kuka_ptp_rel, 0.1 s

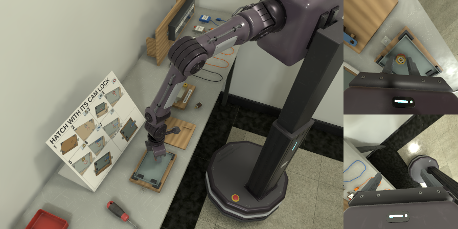R joints 94 81 -117 109 -67 -7 -154, 375 -398 1038, 0 0 -100, -100 0 0, 110. L joints 31 98 -108 87 -14 10 -24, 119 608 902, 0 0 -100, -94 33 0, 36. Torso joints 938. Base. Camera -464 971 2025, 51 -38 -78, -60 -80 1

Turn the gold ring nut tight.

L: PTP_REL {A1 2.92, A2 0.21, A3 -2.41, A4 -0.05, A5 -0.47, A6 0.06, A7 11.85}
